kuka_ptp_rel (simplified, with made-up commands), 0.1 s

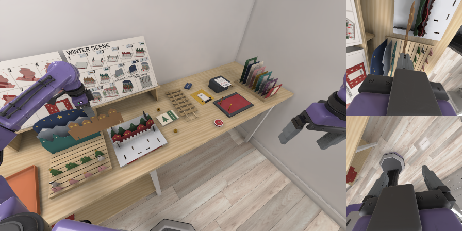R joints 170 65 30 118 -22 -114 75, 400 -320 360, 0 0 -100, 0 -100 0, 94. L joints 73 73 116 89 -51 -124 7, 505 462 231, 0 0 -100, -77 -63 0, 2. Torso joints 787. Base. Camera 129 13 702, 67 11 -74, 16 -99 0

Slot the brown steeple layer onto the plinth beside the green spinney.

R: PTP_REL {A1 -0.07, A2 0.00, A3 0.01, A4 -0.01, A5 -0.07, A6 0.06, A7 -0.04}
L: PTP_REL {A1 0.68, A2 -4.22, A3 -0.47, A4 -2.04, A5 -0.83, A6 -0.41, A7 2.20}
L: GRIP(0.0)
